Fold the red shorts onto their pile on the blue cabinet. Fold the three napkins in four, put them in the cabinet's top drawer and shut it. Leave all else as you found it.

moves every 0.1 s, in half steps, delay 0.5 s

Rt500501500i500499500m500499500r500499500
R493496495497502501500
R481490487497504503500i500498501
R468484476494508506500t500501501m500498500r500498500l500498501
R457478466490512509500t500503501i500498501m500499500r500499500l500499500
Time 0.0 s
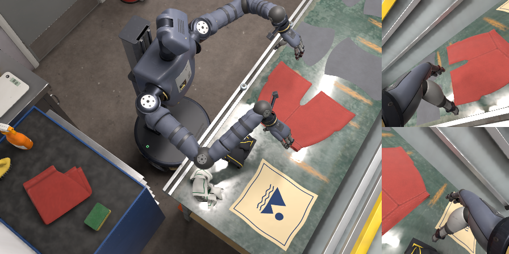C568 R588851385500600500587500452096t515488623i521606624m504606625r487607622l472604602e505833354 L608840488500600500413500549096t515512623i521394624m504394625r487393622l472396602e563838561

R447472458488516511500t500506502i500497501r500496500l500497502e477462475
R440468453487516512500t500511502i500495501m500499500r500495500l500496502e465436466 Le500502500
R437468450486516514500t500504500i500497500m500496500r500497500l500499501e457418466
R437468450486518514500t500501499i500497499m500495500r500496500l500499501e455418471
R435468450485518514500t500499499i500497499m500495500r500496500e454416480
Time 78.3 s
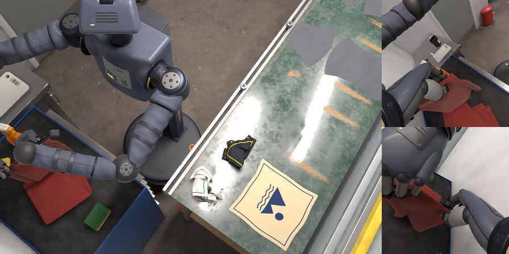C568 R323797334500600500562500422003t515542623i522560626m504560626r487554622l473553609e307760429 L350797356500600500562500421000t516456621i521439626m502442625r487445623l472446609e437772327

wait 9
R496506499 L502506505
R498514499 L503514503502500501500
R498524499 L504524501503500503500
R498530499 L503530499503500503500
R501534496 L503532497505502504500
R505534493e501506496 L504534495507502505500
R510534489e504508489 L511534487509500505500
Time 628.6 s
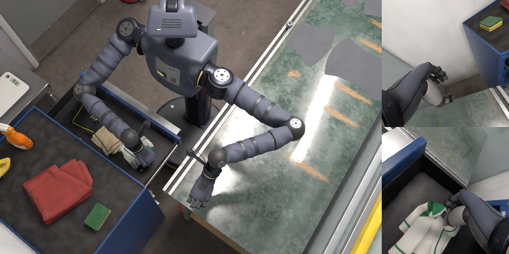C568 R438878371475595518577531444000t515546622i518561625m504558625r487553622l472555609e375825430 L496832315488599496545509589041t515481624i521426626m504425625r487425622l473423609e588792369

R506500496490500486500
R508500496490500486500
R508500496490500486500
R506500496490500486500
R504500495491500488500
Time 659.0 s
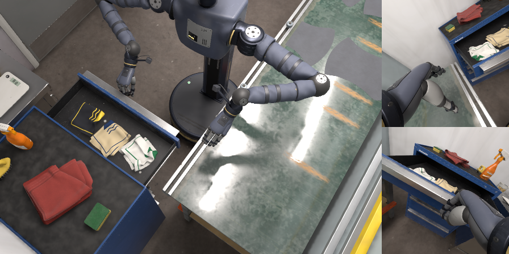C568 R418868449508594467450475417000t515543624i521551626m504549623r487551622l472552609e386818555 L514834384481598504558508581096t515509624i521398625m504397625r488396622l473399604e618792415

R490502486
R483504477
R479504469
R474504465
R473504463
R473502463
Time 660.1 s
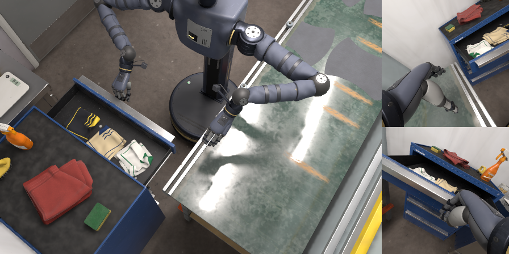C568 R412868441508594467450475417000t515541624i522551626m505548623r487551622l472552609e385820550 L514834384481598503558508581096t515509624i521398625m504397625r488396622l473399604e618792415

R473502463
R473504463
R473504461
R472502460t500503499i500497499
R473502463
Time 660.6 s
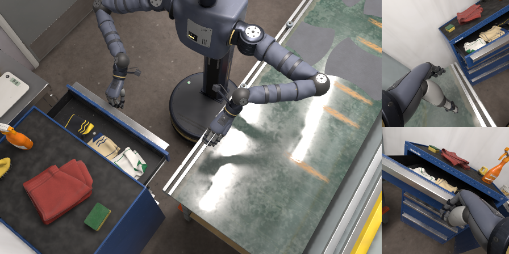C568 R406868432509594467450475417000t515541624i522551626m504549624r487551622l472552609e384822543 L514834384481598503558508581096t515509624i521398625m504397625r488396622l473399604e618792415

R473504463
R473502463
R473504463
R473504461
R473502461
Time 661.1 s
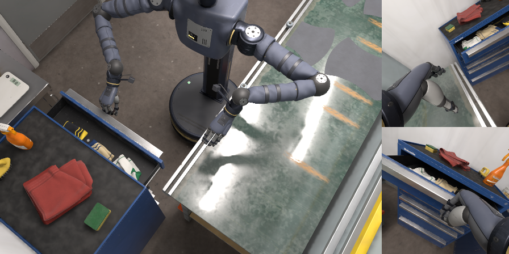C568 R399868422509594467450476417000t515541624i521551626m504548623r487551622l472552609e384824536 L514834384481598503558508581096t515509624i521398625m504397625r488396622l473399604e618792415

R473502463e499494468
R473504463
R473504461t500504499i499497499
R473502463
R474502465
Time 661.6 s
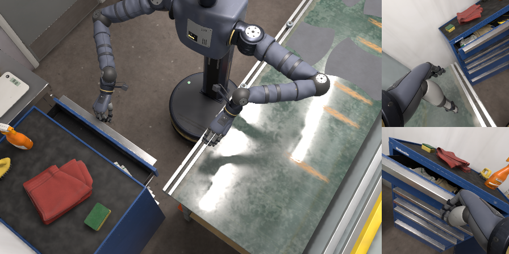C568 R392868413508594467450475417000t515541624i522551626m504548623r487551622l472552609e384825529 L515834384481598503558508581096t515509624i521398625m504397625r488396622l473399604e618792415

R477502469
R483502475i500497499
R488502481
R493502489
hold
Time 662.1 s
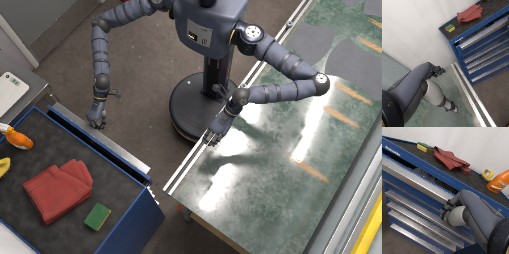C568 R386868405508594467450475417000t515541624i521551626m504548624r487551622l472552609e385825520 L515834384481598503558508581096t515509624i521398625m504397625r488396622l473399604e618792415

R499502497
hold
hold
R498502495t500503499
R494502492
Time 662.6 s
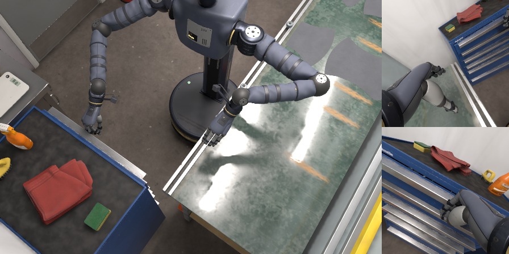C568 R382868398509594467450476417000t515541624i521551626m504549624r487551622l472552609e385825515 L514834384481598504558508581096t515509624i521398625m504397625r488396622l473399604e618792415

R493502491
R494502492
R496502492
R496502494
R496500494
R498498495
R498498495
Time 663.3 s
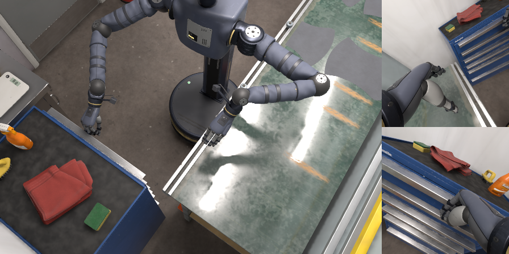C568 R381868397509594467450476417000t515541624i521551626m504550624r487551622l472552609e386825514 L514834384481598504558508581096t515509624i521398625m504397625r488396622l473399604e618792415

R496500494
R496500494
R494500494
R494500492
R493502491
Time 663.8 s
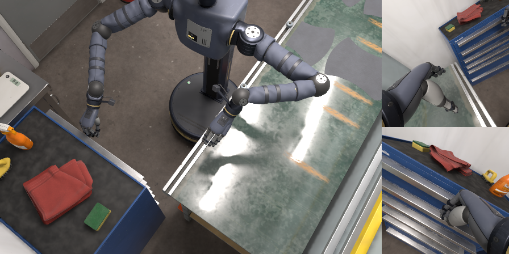C568 R380868396509594468450476417000t514541624i521551626m504551624r487551622l472552609e386824512 L514834384481598504558508581096t515509624i521398625m504397625r488396622l473399604e618792415

R491502490
R498502499
hold
hold
hold
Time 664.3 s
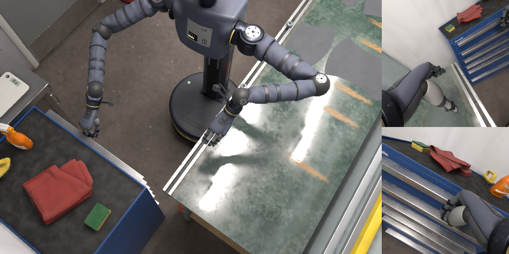C568 R379868395509594467450476417000t515541624i521551626m505548623r487551622l472552609e386824511 L514834385481598503558508581096t515509624i521398625m504397625r488396622l473399604e618792415

hold
Rt501504499
R500502500
R506502508
R512500521l500501500
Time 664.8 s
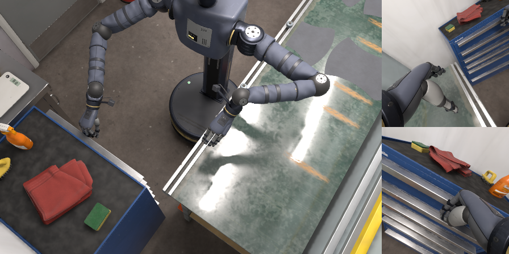C568 R379868395508594467450475417000t515541624i521551626m504548623r487551622l472552609e386825511 L514834384481598504558508581096t515509624i521398625m504397625r488396622l473399604e618792415

R518496534t500501499i500500499m500502500r500502500l500502500
R524492540t500496500i500508501m500505501r500506500l500506500
R522490540t500493500i500510501m500507501r500508500l500507500
R521492537i500507500m500507501
R518492532t500493500i500505499m500507500r500506500l500507500
R515492529r500505500
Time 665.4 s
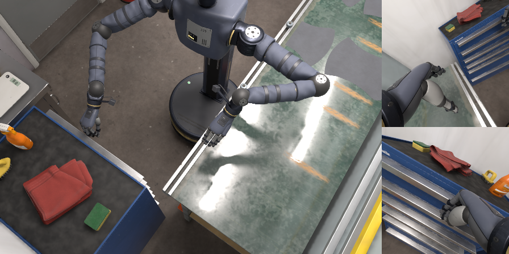C568 R380868397509594467450476417000t515541624i521551626m504551624r487551622l472553609e386825514 L514835384482598504558508581096t515509624i521398625m504397625r488396622l473399604e618792415

R512490527t500494501i500505500m500506500r500506500l500507500
R510490525t500495500i500505500m500505500r500505500l500506500
R510490525t500494500i500506500m500506500r500506500l500506500
R511490523
R508488520t501494500i500506500m500506500r500506500l500505500
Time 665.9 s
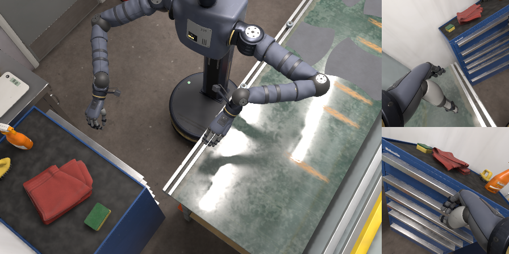C568 R386866407509594467450476417010t515534624i521560626m504559625r487559622l472561609e384824523 L514834384481598504558508581096t515509624i521398625m504397625r488396622l473399604e618792415

R508488520l500505500
R507488522t500494500i500506500m500506500r500506500l501506500
R508488520t500495500i500505500l501505500
R508488520t500494500i500506500m500506500r500506500l500506500
R506490519t500495500e495482515
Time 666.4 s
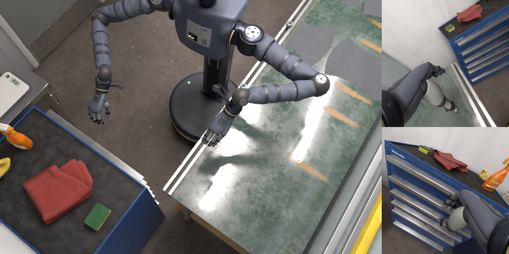C568 R389863414509594467450476417026t514527624i521567625m504567625r487568622l472570609e383823530 L514834384481598504558508581096t515509624i521398625m504397625r488396622l473399604e618792415

R508490520t500494500i500505500m500506500r500506500l500505500e495480515
R508488520t500495500i500504500l500504500e498488518
R510488520501498498500t500494500i500506500m500506500r500506500l500505500
R507488522l500504500
R507488522t500494500i500506500m500506500r500506500l500506500
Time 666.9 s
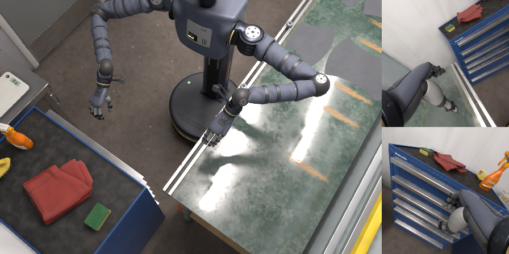C568 R391860419509594467450476417041t515519624i521575625m504575625r487575622l473578610e383820535 L514834384481598504558508581096t515509624i521398625m504397625r488396622l473399604e618792415

R507490522500498500500
R508490520t500494500i500506500m500506500r500506500l500505499
R508490520m500504500
R510488520499498497500t500493500i500506500m500506500r500506500l500505498
R507488522t500496500l500503499
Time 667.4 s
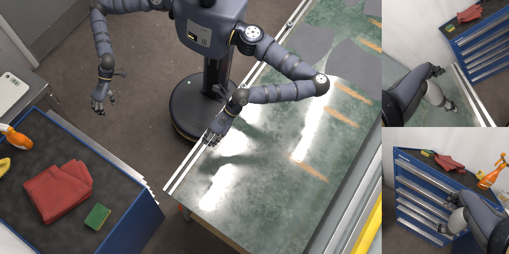C568 R393857424510594468450476416057t515511624i521583625m504583625r487583622l472585610e382816540 L514834384481598504558508581096t515509624i521398625m504397625r488396622l473399604e618792415

R507488522t500493500i499506500m500506500r500506500l500505498
R506488519500498500500t500496500
R508488520t500493500i500506500m500506500r500506500l500505497
R506490519501498498500i500504500
R508490520t500494500i500505500m500506500r500506500l500505497
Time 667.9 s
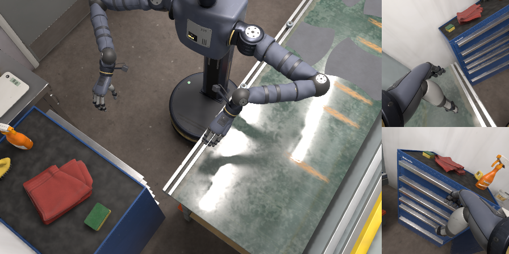C568 R396854430511594467451476416071t515504624i522590625m504590625r487591622l472592608e382813545 L514834384481598504558508581096t515509624i521398625m504397625r488396622l473399604e618792415

R506490519i500504500m500505500r500505500
R507490517498498499500t501496499i500505499m500506500r500505500l499507497
R504492514t501496499i500504499m500505500r500505500l499506497
R502494511l499505497
R504494508
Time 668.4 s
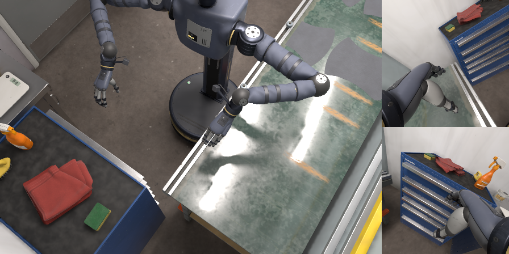C568 R397851435511594467452476415087t515496624i521598626m504597625r487598622l472597606e382809551 L514834384481598504558508581096t515509624i521398625m504397625r488396622l473399604e618792415

hold
hold
hold
hold
R499500502
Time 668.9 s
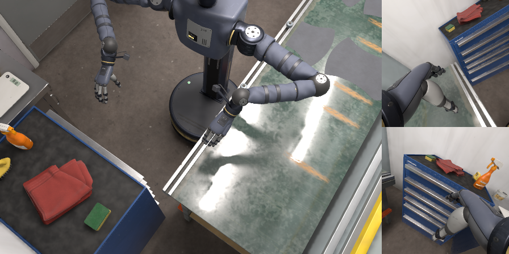C568 R399848440513593467453476415096t515489623i521604625m504606625r487606622l472603603e383806555 L514834384481598504558508581096t515509624i521398625m504397625r488396622l473399604e618792415

hold
R500500500
hold
hold
hold
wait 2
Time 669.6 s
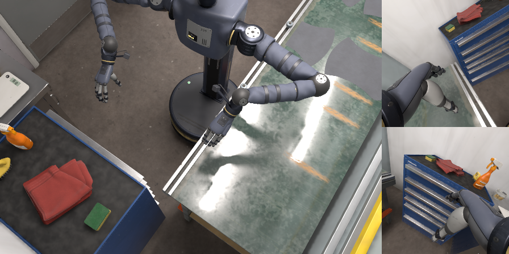C568 R399848440513593467453476415096t515487623i521605625m504606625r487607622l472601604e383805556 L514834384481598504558508581096t515509624i521398625m504397625r488396622l473399604e618792415

hold
hold
hold
hold
hold
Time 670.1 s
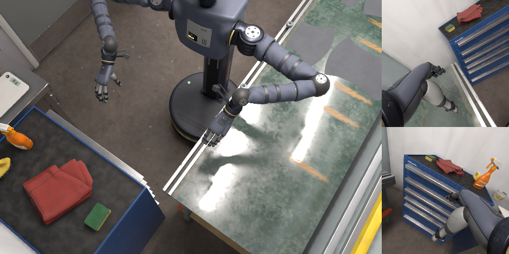C568 R399848440513593467453476415096t515487623i521605625m504606625r487607622l472601604e383805555 L514834384481598504558508581096t515509624i521398625m504397625r488396622l473399604e618792415

hold
hold
hold
hold
hold
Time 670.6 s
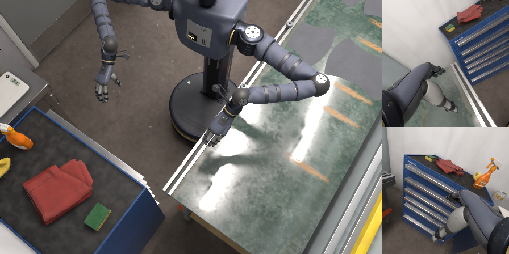C568 R399848440513593467453476415096t515487623i521605625m504606625r487607622l472601604e383805555 L514834384481598504558508581096t515509624i521398625m504397625r488396622l473399604e618792415

done
